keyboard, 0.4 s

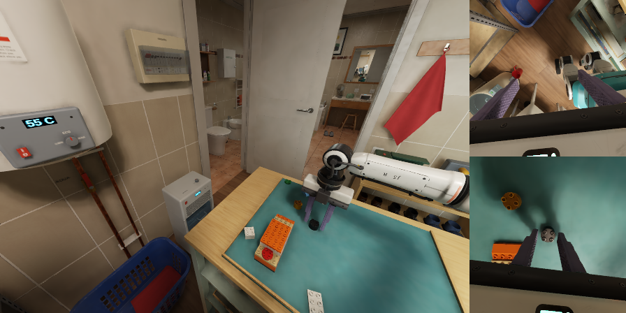R 281 463 373, 0 100 0, 76 0 -65, 42. L -330 176 -37, 0 100 0, 94 0 34, 128. Base. Head -20 29. Camera 500, 0 48 88, 100 0 0

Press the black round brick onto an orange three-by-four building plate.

R> f7 x25
